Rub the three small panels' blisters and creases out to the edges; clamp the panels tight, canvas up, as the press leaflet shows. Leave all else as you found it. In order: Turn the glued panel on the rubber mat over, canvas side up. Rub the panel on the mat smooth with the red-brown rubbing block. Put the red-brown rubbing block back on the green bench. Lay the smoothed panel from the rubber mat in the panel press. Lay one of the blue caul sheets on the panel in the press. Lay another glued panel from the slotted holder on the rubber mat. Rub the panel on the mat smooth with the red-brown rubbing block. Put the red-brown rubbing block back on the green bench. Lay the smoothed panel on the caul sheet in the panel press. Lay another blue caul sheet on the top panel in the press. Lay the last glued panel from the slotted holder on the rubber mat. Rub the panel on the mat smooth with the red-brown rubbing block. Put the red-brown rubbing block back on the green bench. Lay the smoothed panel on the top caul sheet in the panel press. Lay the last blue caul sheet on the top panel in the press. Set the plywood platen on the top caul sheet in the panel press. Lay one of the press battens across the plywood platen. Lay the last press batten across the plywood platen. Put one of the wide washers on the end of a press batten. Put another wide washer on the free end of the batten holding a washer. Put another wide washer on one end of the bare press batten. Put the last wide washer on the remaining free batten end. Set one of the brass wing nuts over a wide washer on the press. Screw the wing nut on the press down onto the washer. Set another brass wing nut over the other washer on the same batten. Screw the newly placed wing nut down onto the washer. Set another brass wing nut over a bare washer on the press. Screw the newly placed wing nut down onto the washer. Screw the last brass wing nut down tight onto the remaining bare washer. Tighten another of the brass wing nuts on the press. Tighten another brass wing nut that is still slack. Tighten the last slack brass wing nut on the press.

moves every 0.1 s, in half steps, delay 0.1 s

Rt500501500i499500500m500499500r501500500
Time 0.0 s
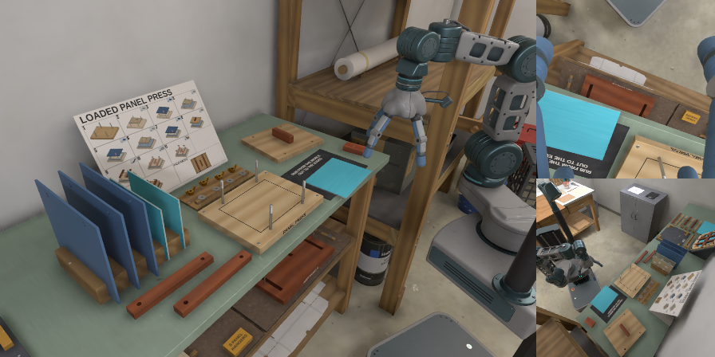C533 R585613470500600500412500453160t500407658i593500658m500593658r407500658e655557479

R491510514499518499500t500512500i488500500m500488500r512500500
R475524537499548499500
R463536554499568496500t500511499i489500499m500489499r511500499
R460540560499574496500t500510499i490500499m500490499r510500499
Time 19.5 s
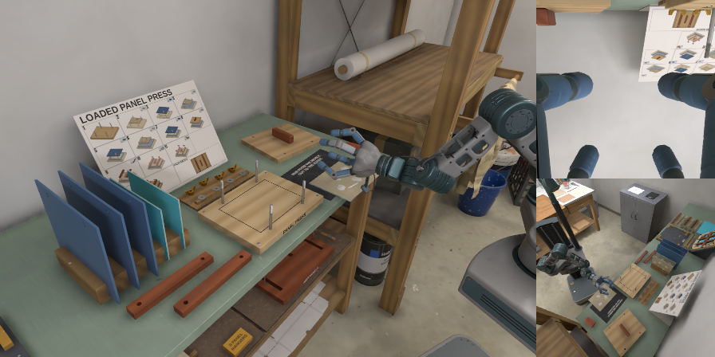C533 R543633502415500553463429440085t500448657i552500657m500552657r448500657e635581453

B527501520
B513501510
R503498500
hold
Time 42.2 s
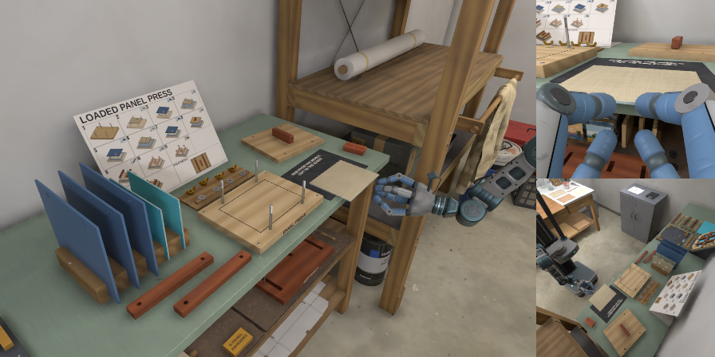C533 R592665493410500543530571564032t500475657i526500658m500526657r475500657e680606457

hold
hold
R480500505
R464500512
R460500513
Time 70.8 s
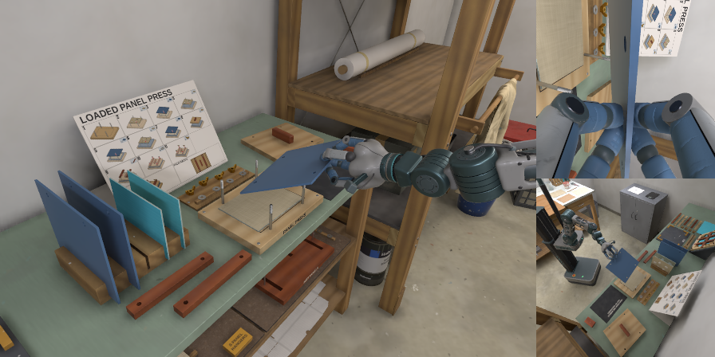C533 R534612444437524574535424555006t500488656i512500656m500512657r488500656e628566371

R440556529526512533500t499519489m497466474
R443554526526510531500t499519489m497466474
R448556527525508529500t499519489m497466474
R464564520522506523500t499519489m497466474
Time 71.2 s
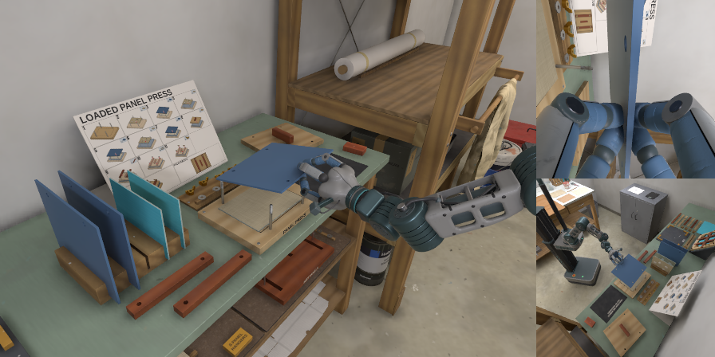C533 R521623450440498580555426539006t500488656i512500656m500512657r488500656e603586372

R478568512515504516500t499519489m497466474
R491546505508502509500t499519489m497465474
R498518504t499519489m497465474
Rt499519489i468500476m497465474
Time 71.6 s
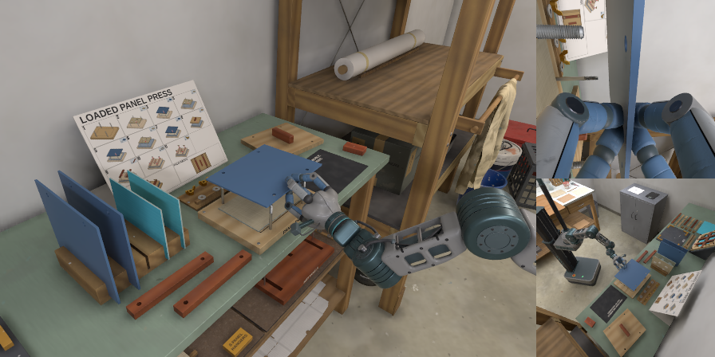C533 R517634453443486581563429532006t500488656i512500656m500512657r488500656e595601372

R501498501501500501500t499519489m497465473
Rt499519489m497465473
R499504499t499519489m497465473
R493516496498502504500t499519489m497465473
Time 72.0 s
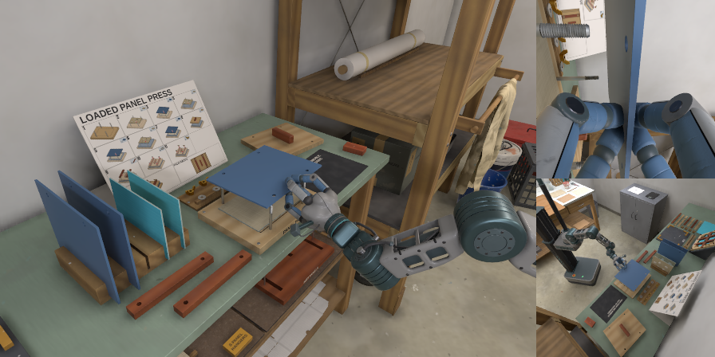C533 R517634453443485581563429531006t500488656i512500656m500512657r488500656e595601372

R490520493t499519489m497465473r533500475
R495512494t499519489i468500475m497465473
Rt499518489m497465473
R501498501t499518489m497465473
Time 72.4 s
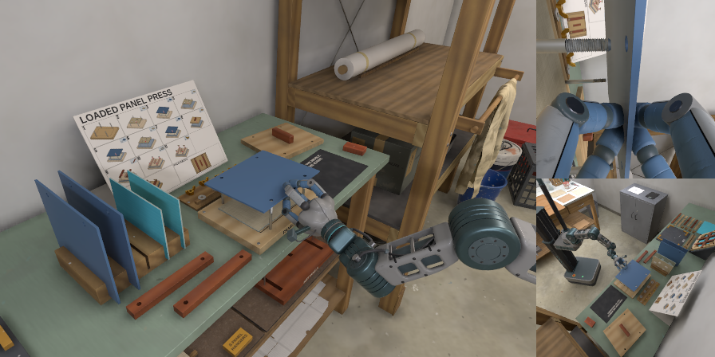C533 R516637452444485582564430532006t500488656i512500656m500512657r488500656e593605371

Rt499518489m497465473
Rt499518489m497465473
R500500500499500501500t499518489m497465473
R499504499t499518489m497465473
R500504497499498501500t499518490m497465473
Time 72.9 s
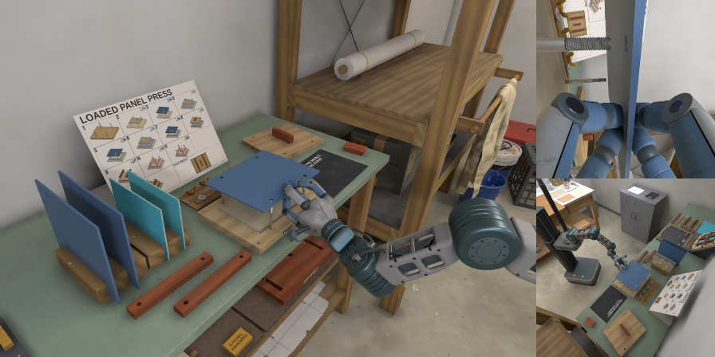C533 R516638452444486582564431532006t500488656i512500656m500512657r488500656e593605371

Rt499518490m497465473
Rt499518490m497465473
Rt499518490m497465473r533500476
Rt499518490m497465473
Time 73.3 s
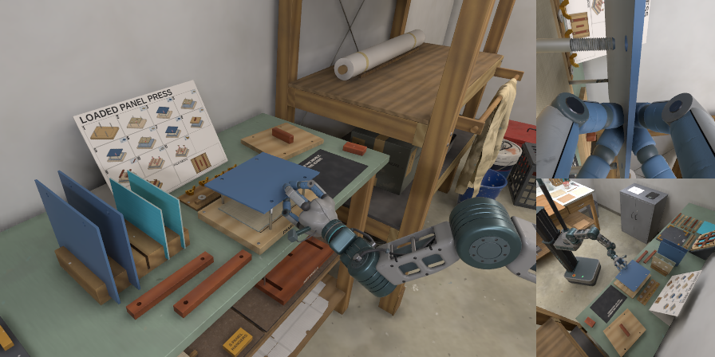C533 R516638452443487581564431533006t500488656i512500656m500512657r488500656e593604371

R500500500t499518490m497465473
R500504500t499518490m497465473
R500508500t499518490m497465473
R500510500t499518490m497465473
R501510501t499518490m497465473
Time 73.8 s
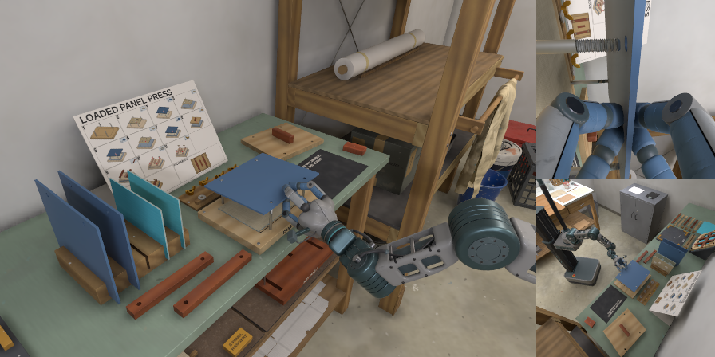C533 R515639452443487581564431533006t500488656i512500656m500512657r488500656e593606371

R501510501503502500500t499518490m497465473
R500510500t499518490m497465473
R500510500t499518490m497465473
R503510500t499518490m497465473
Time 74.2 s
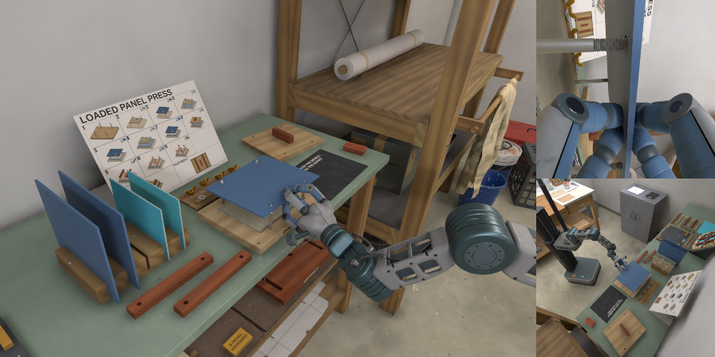C533 R515642452444487582564430532006t500488656i512500656m500512657r488500656e592608371

R503506500t499518490m497465473
Rt499518490m497465473
Rt499518490m497465473
R500498500t499518490m497465473
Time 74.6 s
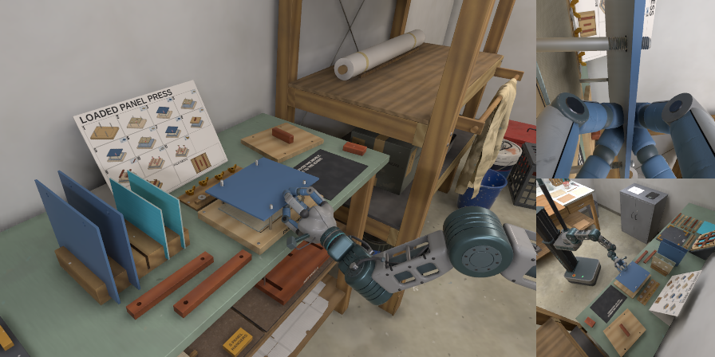C533 R516643452444486582564430532006t500488656i512500656m500512657r488500656e592609371

Rt499518490m497465473
R500498500500500500500t499512494i477500485m497475484r523500486
Rt500503499i494500497m499494497r506500497
R500496500t500498500i502500500m500502500r498500500
Rt500496500i503500500m500503500r497500500
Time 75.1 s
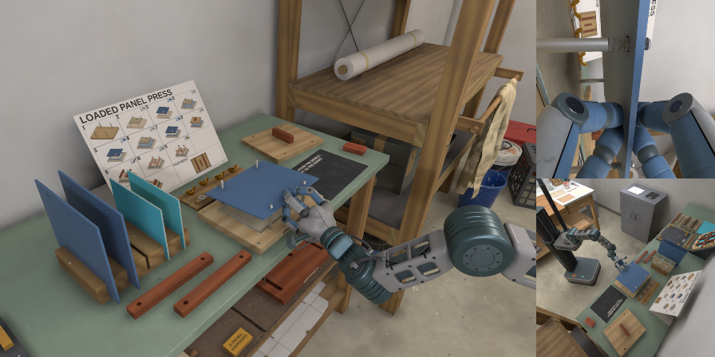C533 R516643452444487582564430533009t500487656i514500657m500514658r487500657e592609371

R500498500497500497500t500493500i506500499m500507499r493500500
R501504501488500487500t500488501i511500499m500511499r488500500
R504508504478500477500t500487501i511500500m500511499r487500500
R504510504473500471500t500494501i506500501m500506500r492500501
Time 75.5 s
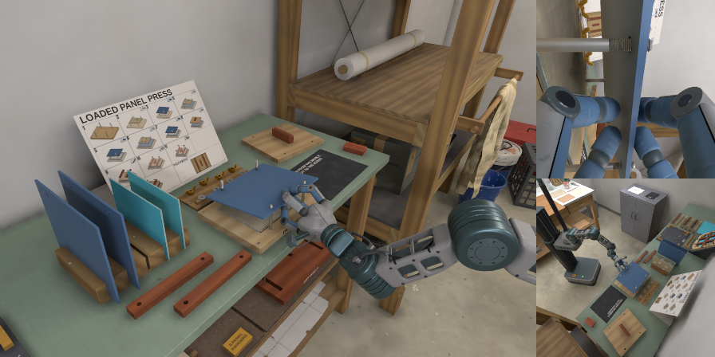C533 R516644452444495582559428536026t500477657i522500656m500522657r479500657e593605371

R501510501471500469500t500499501r498500501
R500510500471500469500t500502500m500499500
R500510503470500471500t500502499i497500499m500497499r504500499
R501510504470500471500t500501500i499500500m500499500r501500500
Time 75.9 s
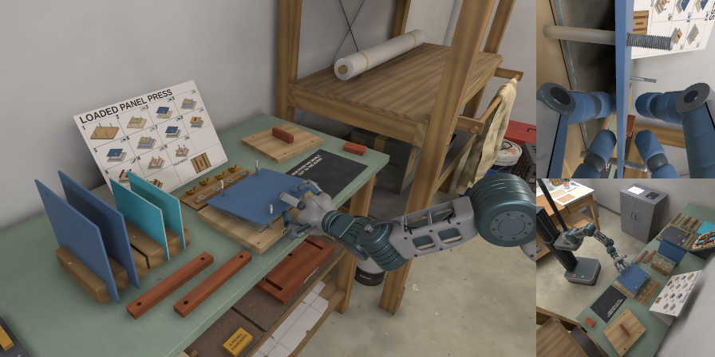C533 R516647453447527580542426553032t500474657i525500657m500525657r474500658e600590373

R501510504471500469500
R500510503471500469500i501500501
R501508501474502472500
R507508496475500477500
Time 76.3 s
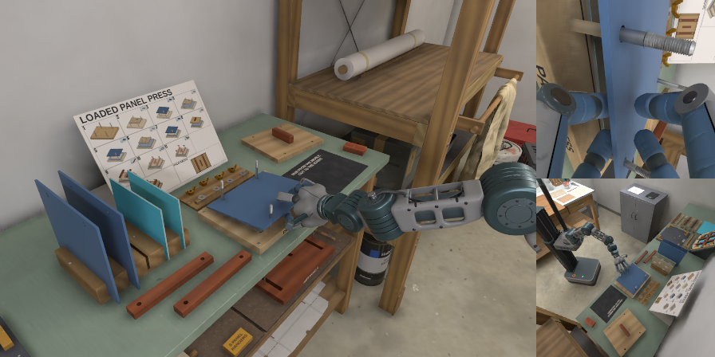C533 R516650453454550574528430565031t500475657i525500658m500525657r474500658e602588375

R515508489481500482500
R526502481
R530500477
R519498485
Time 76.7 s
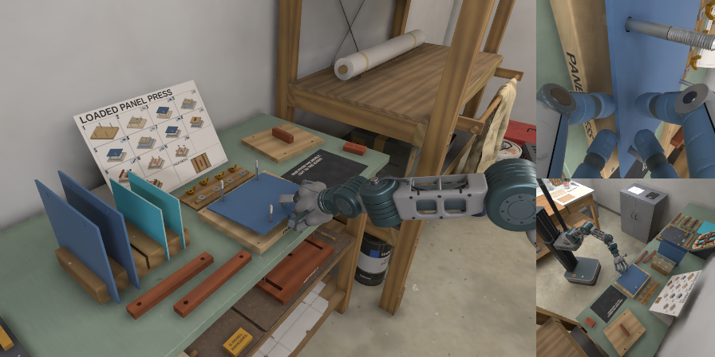C533 R520652450460562568521434572032t500474658i526500658m500525657r474500658e603586375

R507500496
R500502500
hold
hold
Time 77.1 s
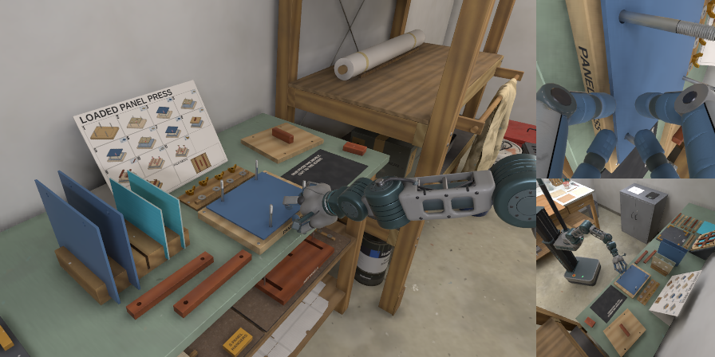C533 R522651449460562568521434572032t500475658i526500658m500525657r474500658e605584374

R509486492500500497500
R523464481t500501500i499500500r501500500
R539444469492498494500
R555438465482498490500
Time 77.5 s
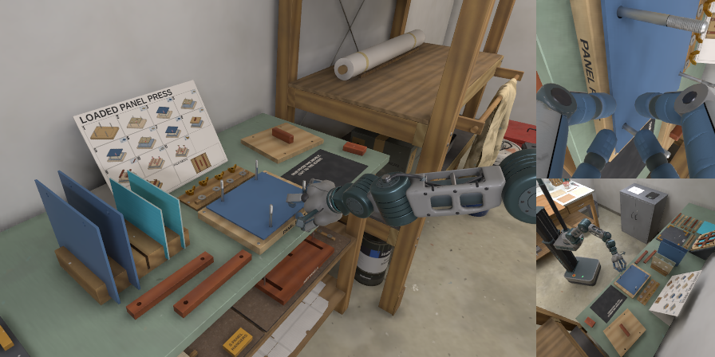C533 R526645445461564566519435574031t500475658i525500658m500525657r475500658e610577372

R563434462474496486500
R568434461468494483500
R568434461467492482500
R565436461467492482500
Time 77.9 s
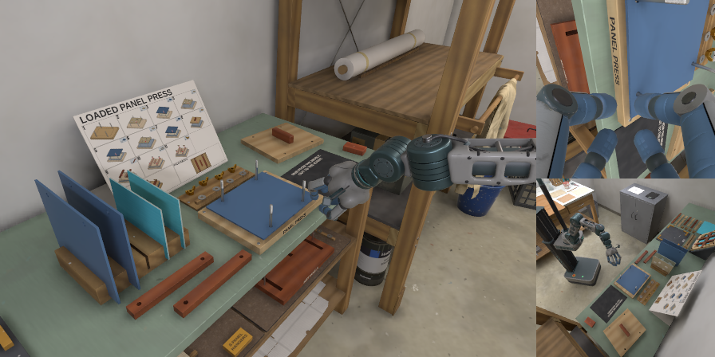C533 R540632437466579550509449586031t500475658i525500658m500525657r475500658e624567371

R563438462467492482500
R562438464468492483500
R561440465468494483500
R562442467468494483500
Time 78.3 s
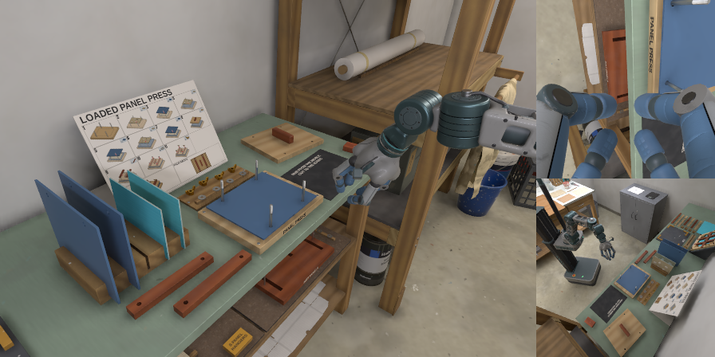C533 R554619428474592530500469595031t500475658i525500658m500525657r475500658e631563372

R545458475476494489500
R522480491489498494500
R504496499
hold
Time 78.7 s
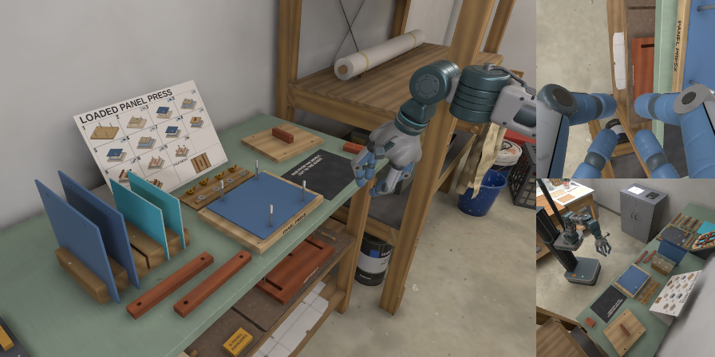C533 R560613425478596520496479598031t500475658i525500658m500525657r475500658e633563373

hold
hold
hold
R499502499
R500504500
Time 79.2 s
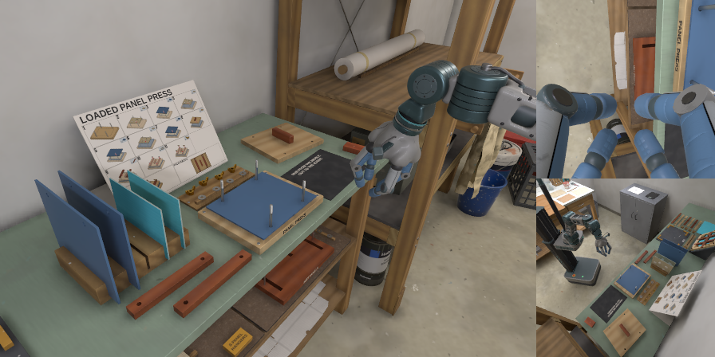C533 R560614425479596520496479598031t500475658i525500658m500525657r475500658e633563373

hold
R499500501
hold
hold
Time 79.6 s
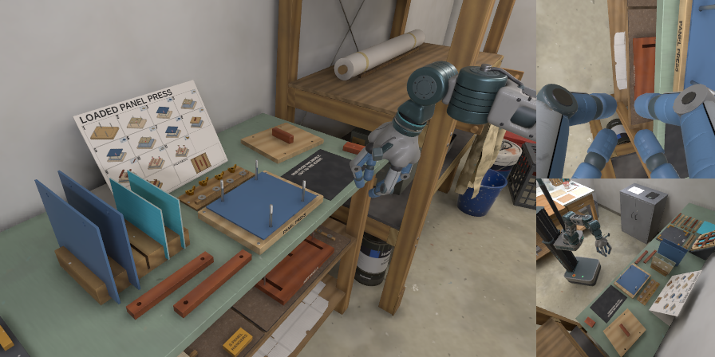C533 R559614425479596520496479598031t500475658i525500658m500525657r475500658e632563374

B501500500
B506500500
B514500501
R497502500 B522500501
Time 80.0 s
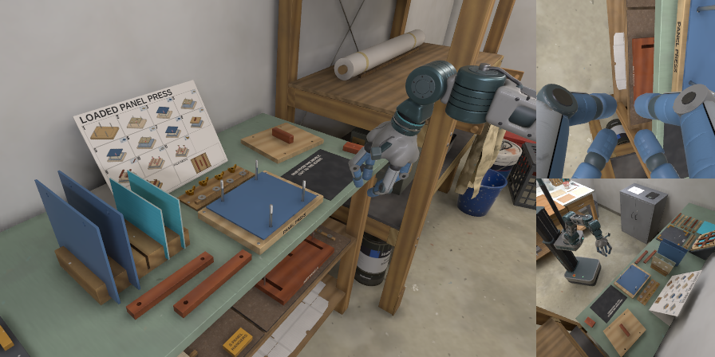C533 R558614425479596520496479598031t500475658i525500658m500525657r475500658e632563374

B530500502
B538500502
B546500502
B552500503
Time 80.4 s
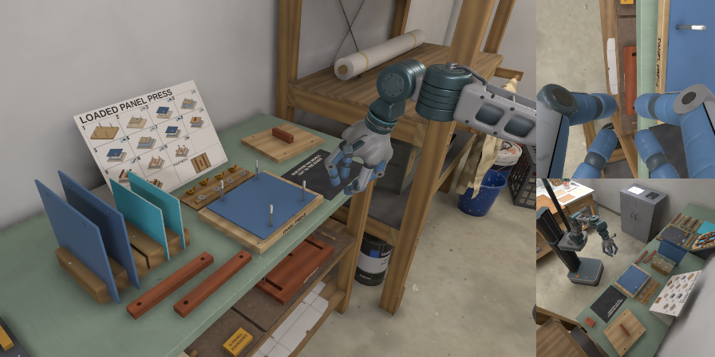C533 R540614427478596520496479598031t500475658i525500658m500525657r475500658e613563376

B557500503
B561500503
B565500503
B568500504
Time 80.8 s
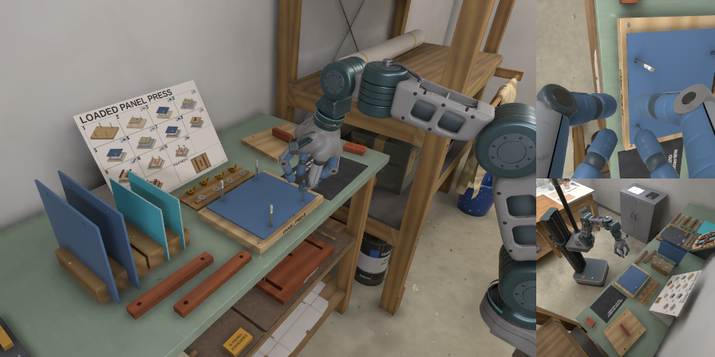C533 R517614430478596519495479598031t500475658i525500658m500525657r475500658e594563379

B569500504
B569501504
B568501504
B566500502
